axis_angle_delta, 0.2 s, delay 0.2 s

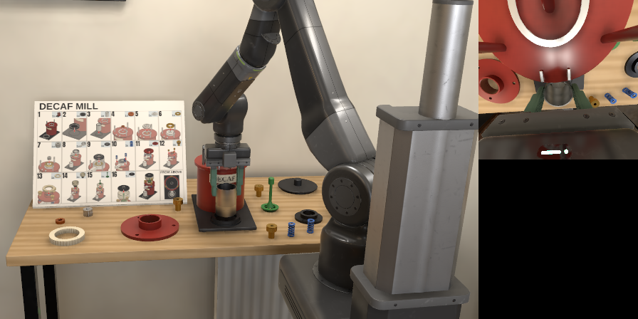R 470 195 97, 0 0 -100, -1 -100 0, 53. Base. Camera -926 435 652, 93 -18 -32, -18 -98 3

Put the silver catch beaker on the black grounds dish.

position: -0.1 -0.1 -0.3; rotation: 0.35 -0.91 -0.20 0.1; gripper: 4.7
base: 0.0 0.0 0.0
